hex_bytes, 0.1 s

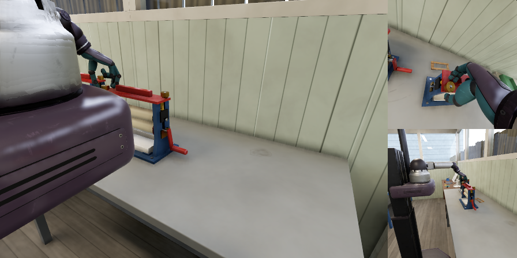R -333 164 781, 0 100 0, 81 0 59, 39, tips 15 20 125, 24 73 126, 6 74 126, -10 40 65, -21 39 59. Base. Camera 397, 1 40 92, 100 -2 0

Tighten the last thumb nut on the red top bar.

7D28827488048197E3B7280280D8008007F38008007E6800800800800800800800800800800
